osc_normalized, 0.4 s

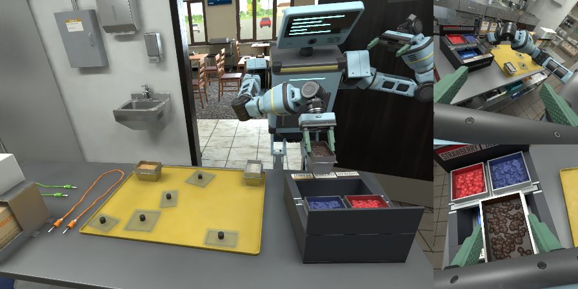R 663 -54 235, 67 3 -75, 5 -100 0, 66. L 235 286 481, 61 -73 -30, -72 -67 19, 110. Base. Camera 1447 -290 653, -89 -13 -44, -11 99 -7

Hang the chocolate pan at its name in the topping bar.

[0.224, 0.505, -0.058, 0.007, 0.000, 0.005, -0.01, 0.000, 0.000, 0.000, 0.000, 0.000, 0.000, -1.00, 0.000, 0.000, 0.000]
